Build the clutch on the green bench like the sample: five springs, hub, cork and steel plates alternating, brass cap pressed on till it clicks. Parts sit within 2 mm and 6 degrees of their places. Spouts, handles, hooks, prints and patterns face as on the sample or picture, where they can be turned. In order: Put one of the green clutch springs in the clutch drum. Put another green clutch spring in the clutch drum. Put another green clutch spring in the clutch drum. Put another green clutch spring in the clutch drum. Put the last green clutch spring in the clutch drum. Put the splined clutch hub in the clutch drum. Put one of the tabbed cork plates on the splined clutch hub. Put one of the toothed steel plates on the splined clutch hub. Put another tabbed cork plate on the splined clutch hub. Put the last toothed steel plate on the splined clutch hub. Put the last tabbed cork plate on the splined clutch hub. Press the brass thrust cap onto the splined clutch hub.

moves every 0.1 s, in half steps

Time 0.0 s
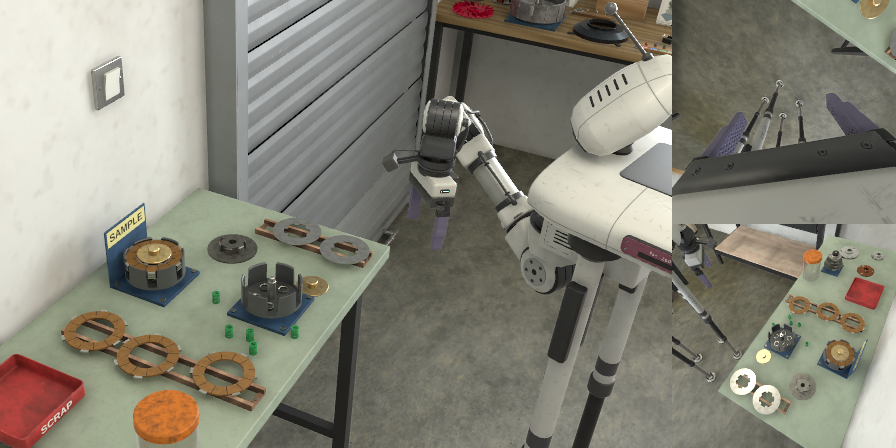C533 R557720587496600492473506596109e582704669

R500500500500500500460
R489508502501502501460
R470518505501502504460
R448532508500504506460
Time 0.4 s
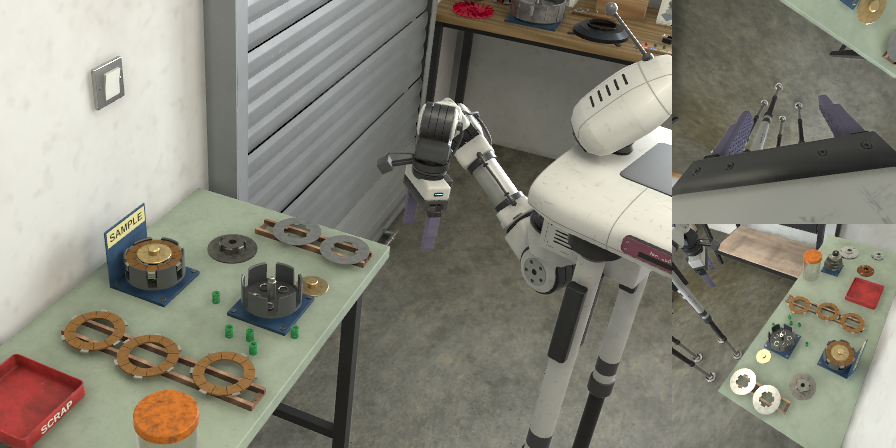C533 R553723588494600493474505596083e581705669

R430544511499506508460
R418550516502508511460
R415552516501508513460
R413554516501508513500
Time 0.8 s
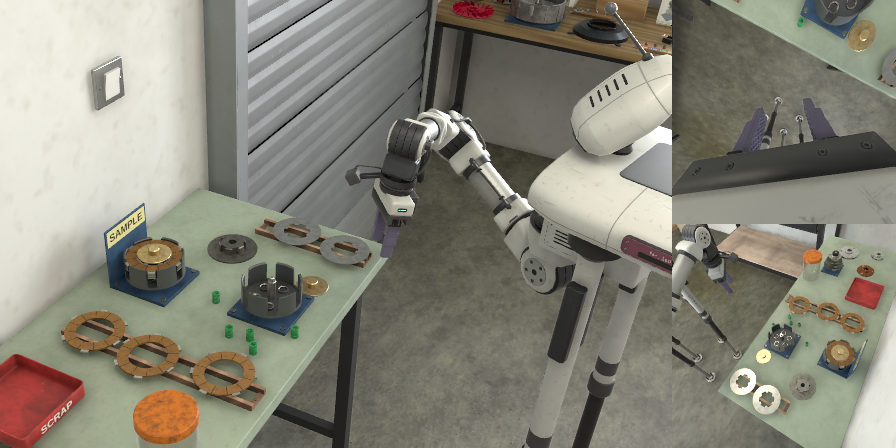C533 R535734591486599494479503598044e579710671

R413554516501508513500e481532503
R413554516501508513500
R413554516501508513500
R414554515501508513500
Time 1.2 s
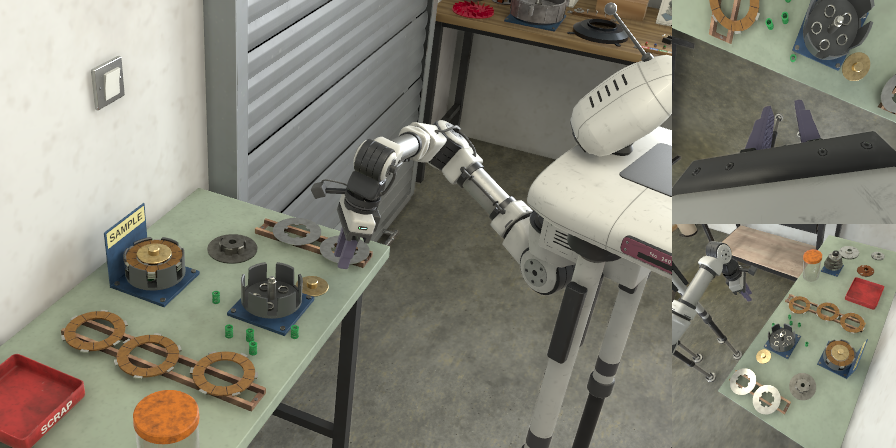C533 R518744594478597495484501599029e575716671

R416556513501508513500
R418562513499508511500
R424568514499508511500
R436576512499506511500
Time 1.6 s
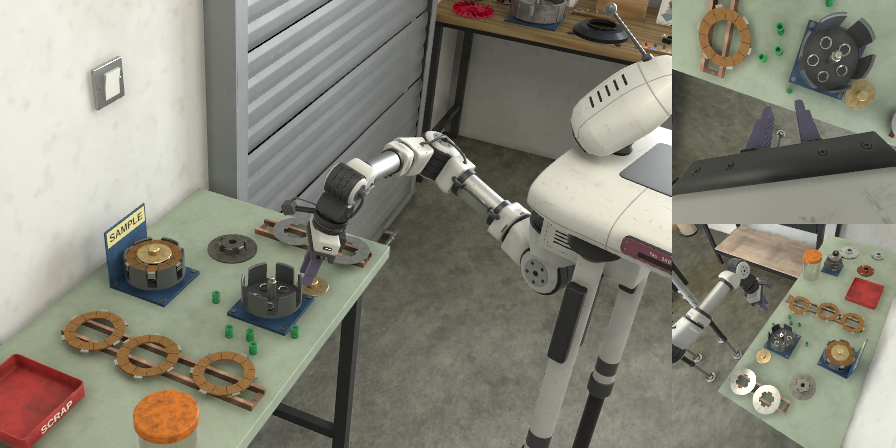C533 R499760598470595497490500600029e570723670

R450580510499504508500
R467574505500504506500e488542505
R483558502
R494536500
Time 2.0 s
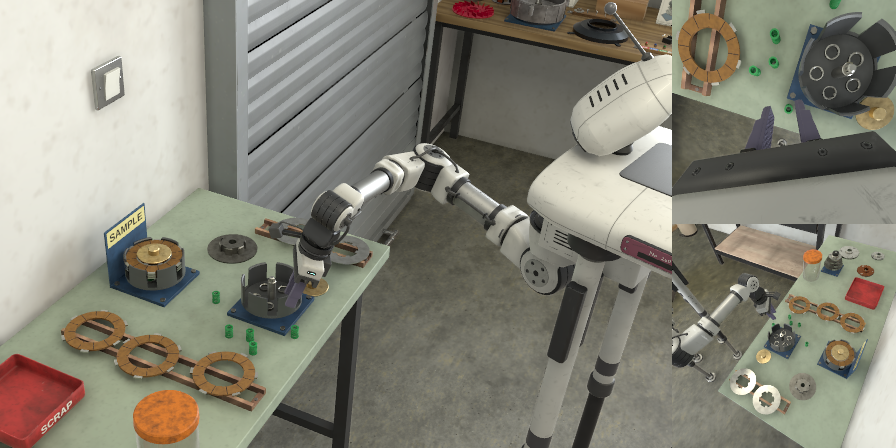C533 R493774599466594498493500600029e568731671

hold
R500502500
hold
hold
R503514500
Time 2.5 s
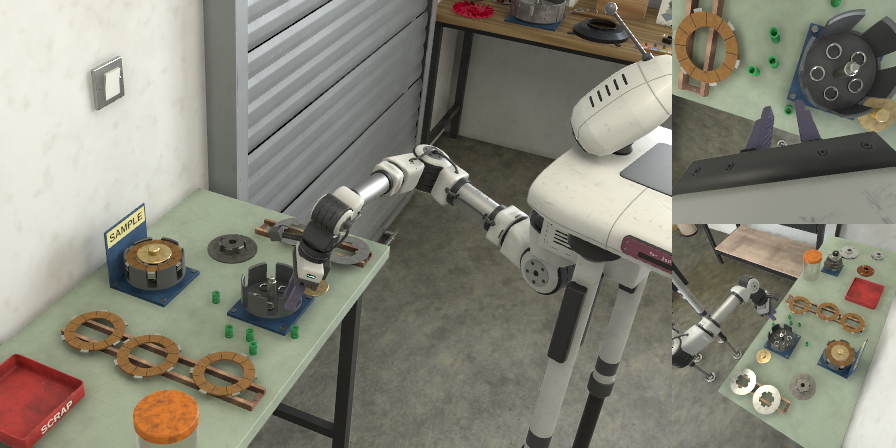C533 R493775599466594498493500600029e568732671

R508538501
R510564502
R511582501
R508574501
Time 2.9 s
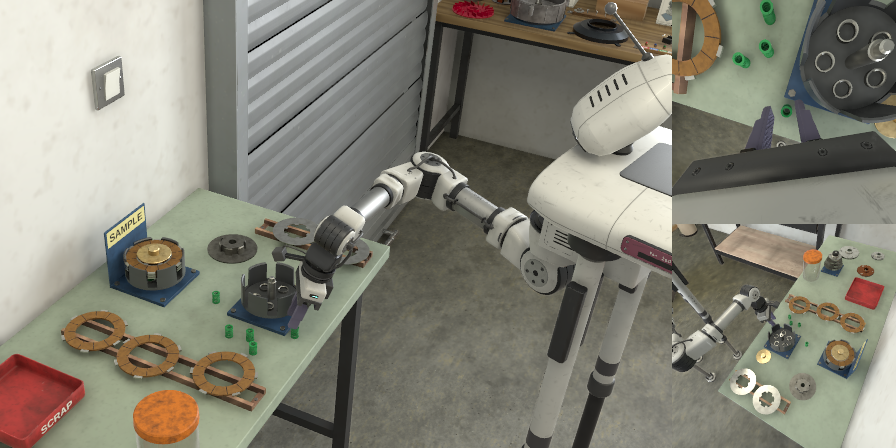C533 R495790599466594498493500600029e568737673

R506550500
R501524501
R500508500
hold
R500500500500500500479
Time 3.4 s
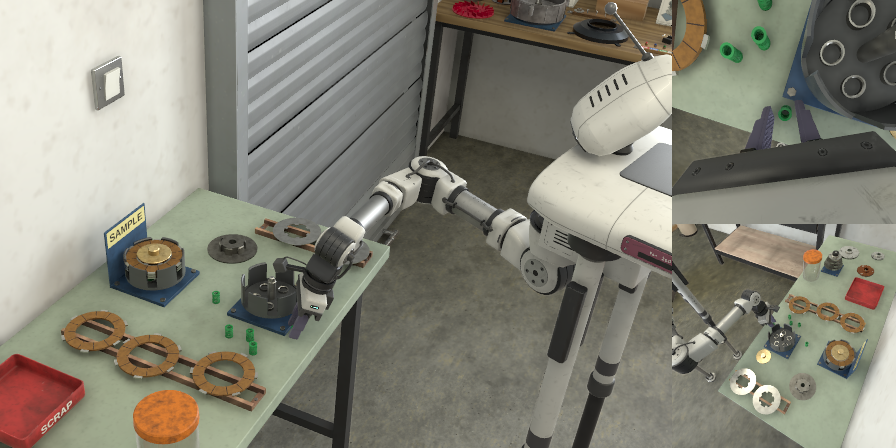C533 R495795599466594498493500600029e568741674

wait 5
R500500500500500500493
hold
hold
hold
hold
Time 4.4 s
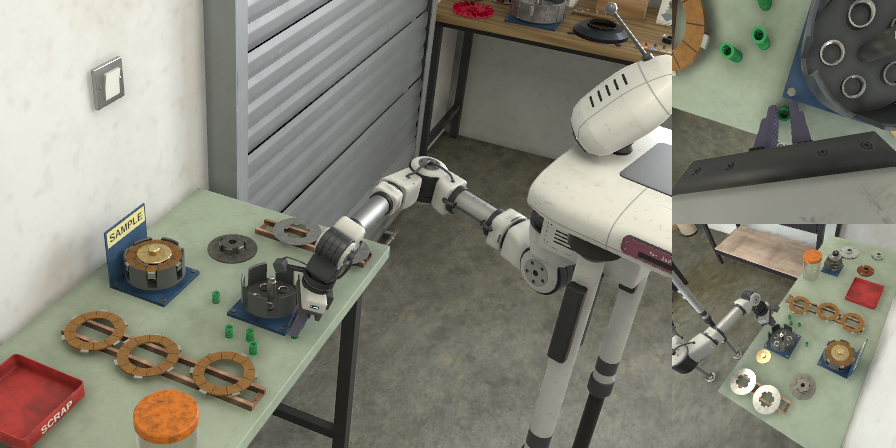C533 R495795599466594498493500600016e568741674

R500480500
R499454501
R494428505
R488416513500502500500
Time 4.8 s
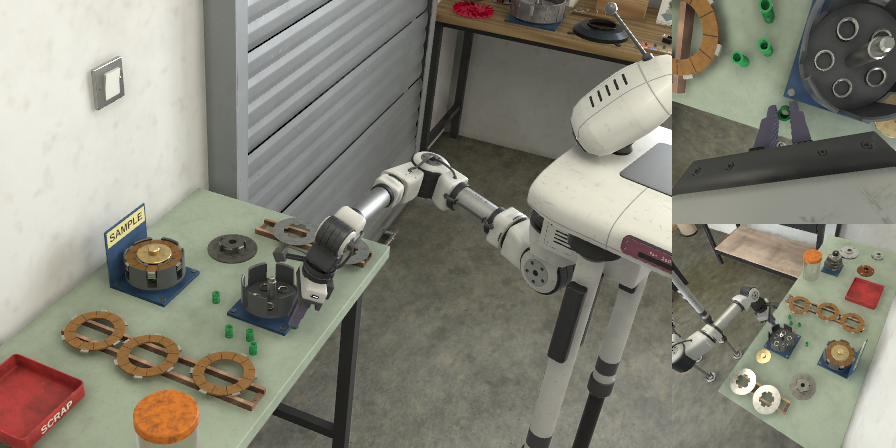C533 R495786599466594497493500600016e569736674

R476416527
R461424543500504500500
R447444558500506500500
R438466566500506500500e497498497
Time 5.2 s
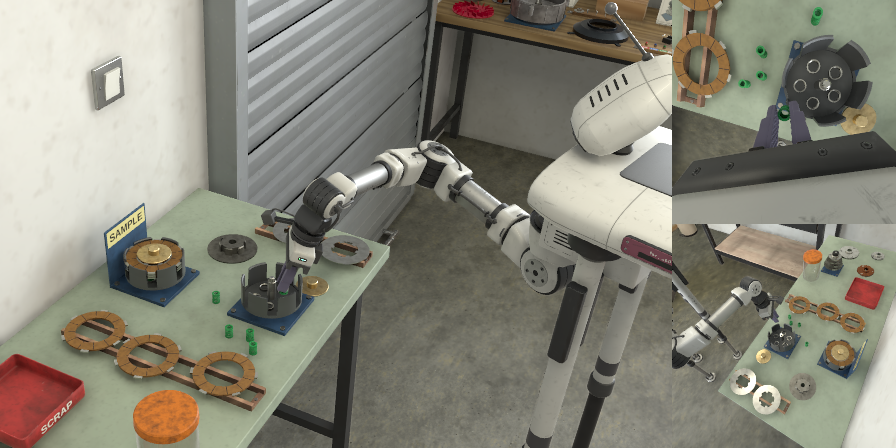C533 R487770608466594498496500600016e570729673

R435484568500506500500e493508495
R439496564501506501500
R458512546
R477524526501502501500
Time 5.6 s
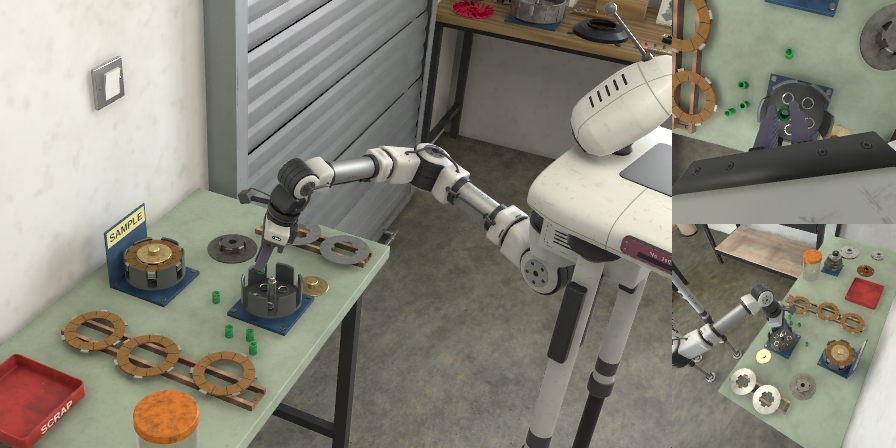C533 R475768621466594500499500600016e568731671

R491520511
hold
hold
hold
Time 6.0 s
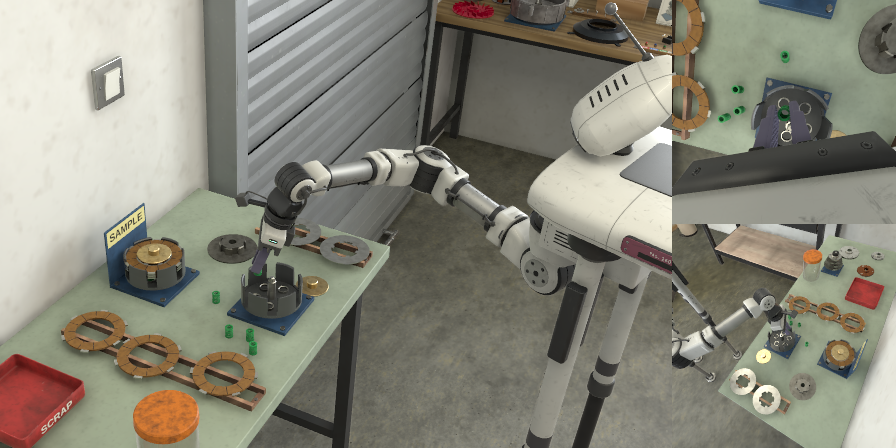C533 R473771622466594500500500600016e568732672

R495516494497500500500
R491534490
R493552493499500499500
R497560497
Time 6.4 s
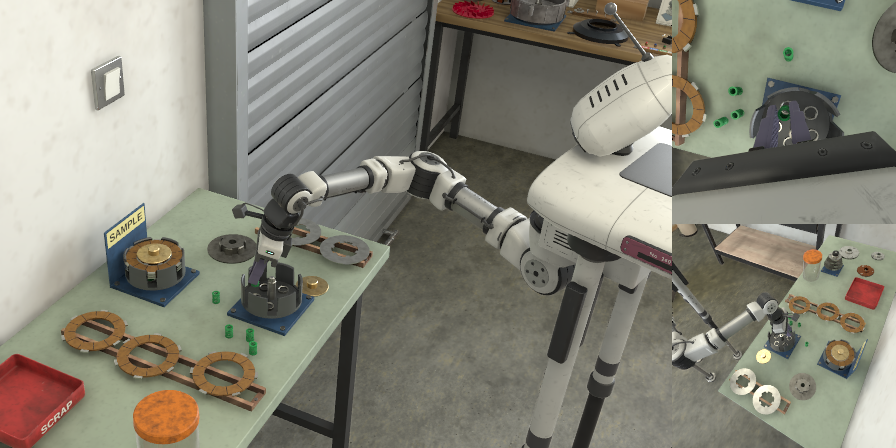C533 R472779621467594499500501600016e567736671

R501552499
R501538501
R501524501
R500516500500500500510
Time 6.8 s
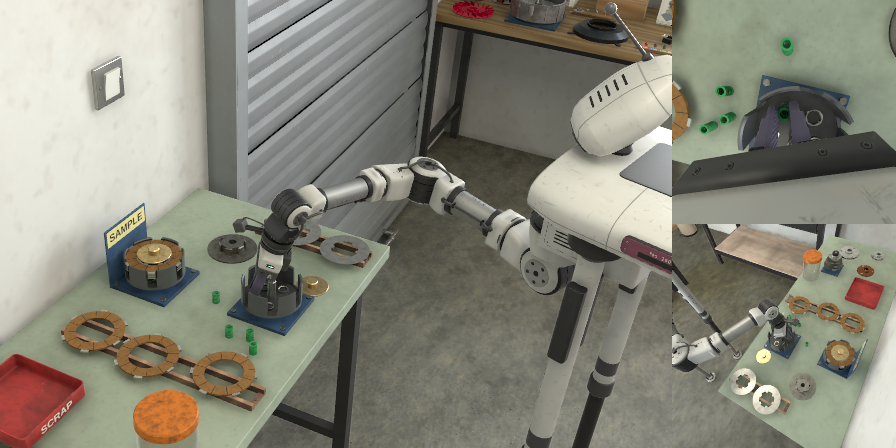C533 R472787621467594499500501600016e567740672

R500506500500500500506
hold
hold
hold
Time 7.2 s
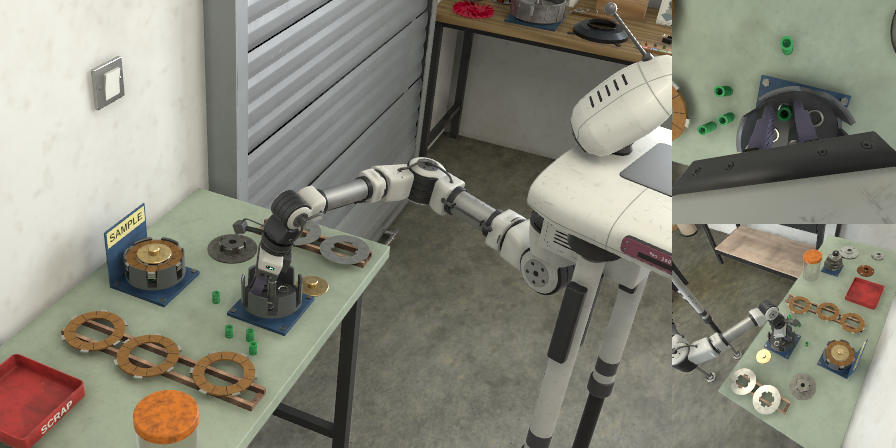C533 R472787621467594499500501600023e567740673

hold
hold
hold
R500480500
R499458499
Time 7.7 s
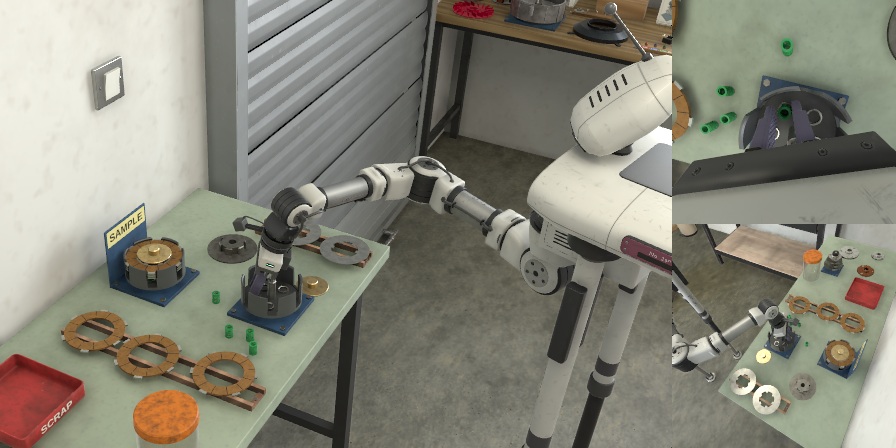C533 R472786621467594499500501600022e567740672

R497434500
R494426502500502500507
R477438507500508497500
R455464510499514496500
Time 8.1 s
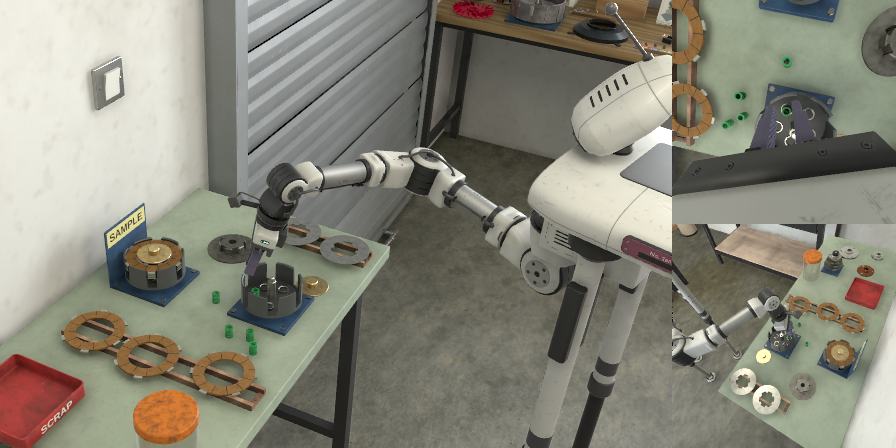C533 R469771622468595500504501600022e565733669

R433496514500520494500
R419520521502524493500
R425542518502522496500
R440556513502518496500
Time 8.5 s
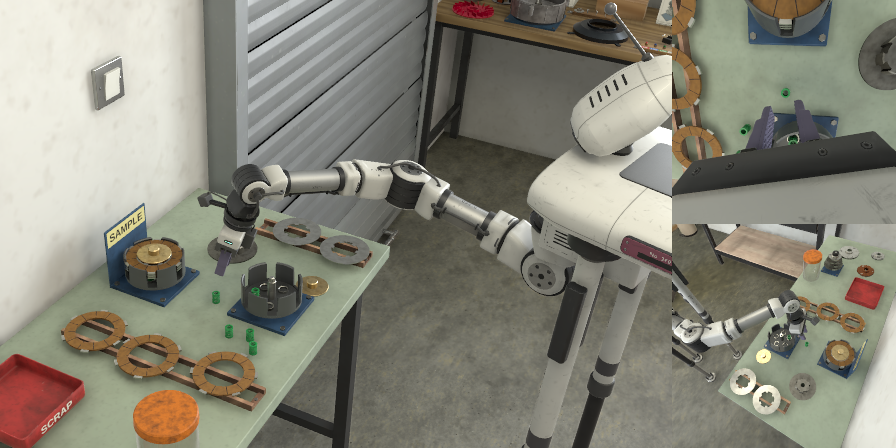C533 R453776625473596505520501598029e554733655

R463556509501512499500
R483546505
R496528504
R499510501500500500500
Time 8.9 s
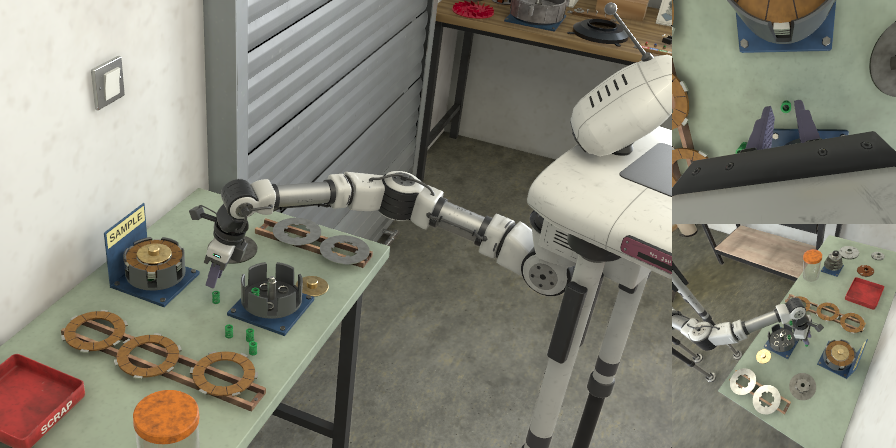C533 R450784626473596506523500597029e551738651

hold
hold
R501516499
R503530497
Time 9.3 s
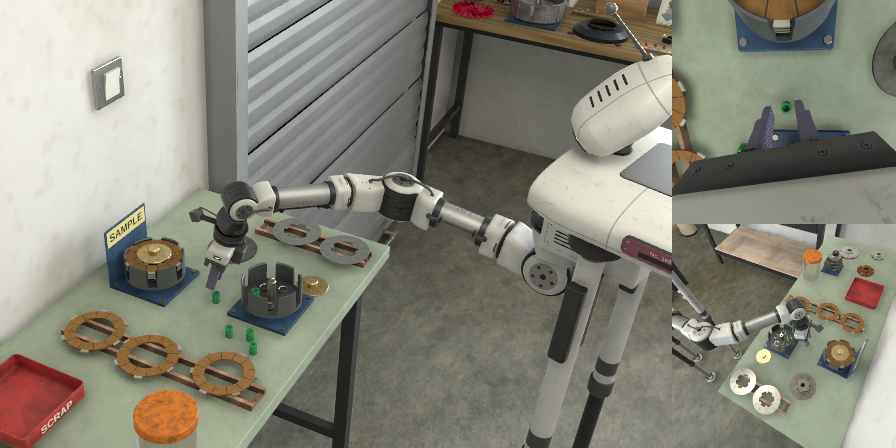C533 R450786626473596506523500597029e551739651

R501542499
R501544501
R503534500
R501522499
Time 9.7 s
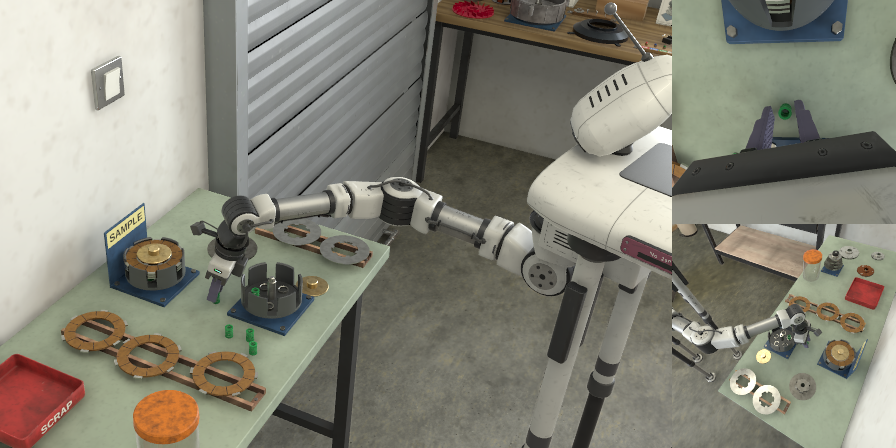C533 R450794626473596506523500597029e551743652

hold
hold
R500500500500500500480
hold
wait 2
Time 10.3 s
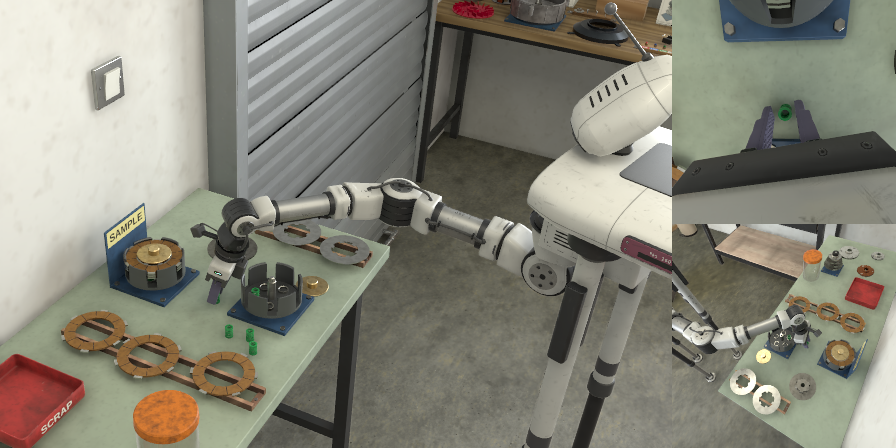C533 R450795626473596506523500597027e551743652

hold
hold
hold
R500500500500500500493
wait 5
R500480500
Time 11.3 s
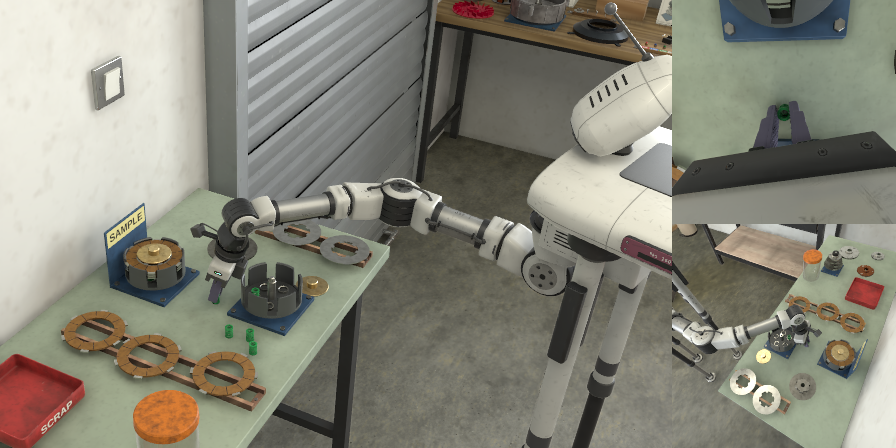C533 R450795626473596506523500597016e551743652

R500456500
R504432502500502500500
R511418504500504500500
R527414506500510500500
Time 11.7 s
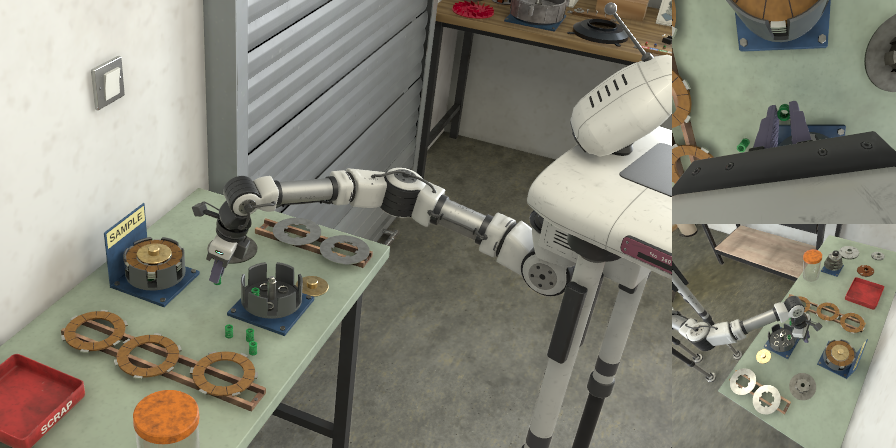C533 R452779627473596507526500597016e552737652

R546420507500516500500
R567440513500524500500e537468548
R584462517500530497500
R587482517499532499500
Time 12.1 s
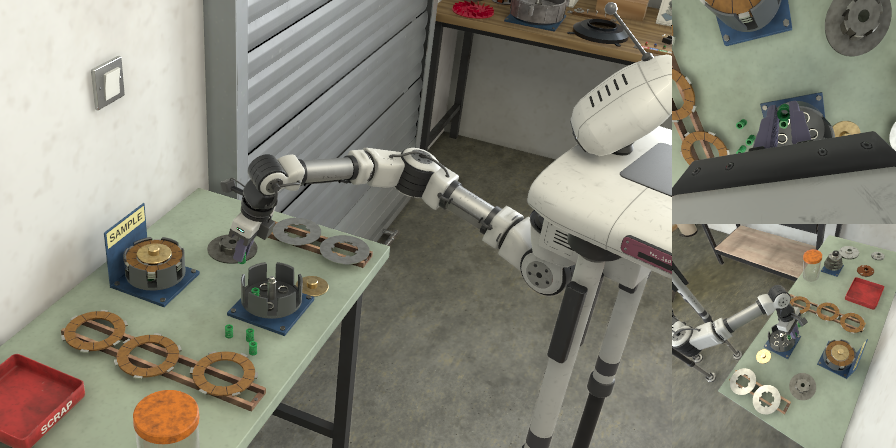C533 R467768629475596512543500590016e560729661

R579496513500528500500
R555514510500520500500
R529528506500512497500
R513524502
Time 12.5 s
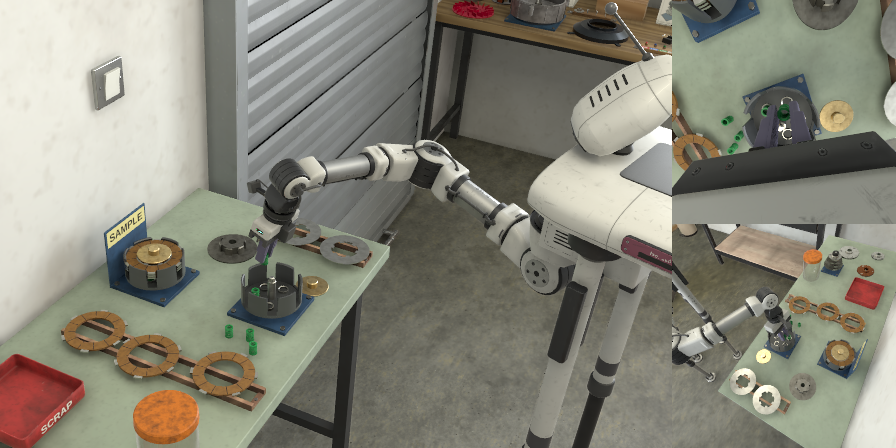C533 R477771631477596515555500584016e567728669

hold
hold
hold
R499520499
R499542499
